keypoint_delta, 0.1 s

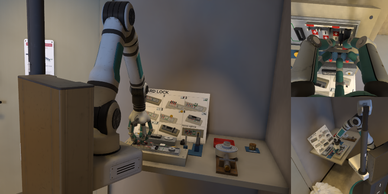R -7 449 1282, 5 99 13, -43 -9 90, 40, tips 0 -28 147, 24 -8 146, 16 23 146, -17 23 147, -27 -9 147. Base. Camera 528, 1 19 98, 100 -5 0

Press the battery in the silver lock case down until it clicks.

R501492500503501497499500506t500500500i512496506m500500500r500500500l500500499 B500500500
